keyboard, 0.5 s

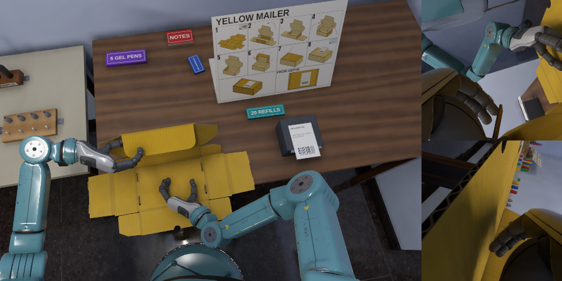R -89 946 191, -4 51 86, -100 -8 0, 60, tips 9 10 124, 16 84 125, 4 85 125. L -205 764 253, 69 44 58, -69 15 70, 30, tips 16 -26 123, 20 -73 125, 4 -70 124. Base. Camera 1736, 1 94 34, 100 -1 0

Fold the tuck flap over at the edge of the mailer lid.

R> z2 L> d3 r1 s3 z28 thumb -1 15 1 index 1 -9 1 middle 0 -11 1
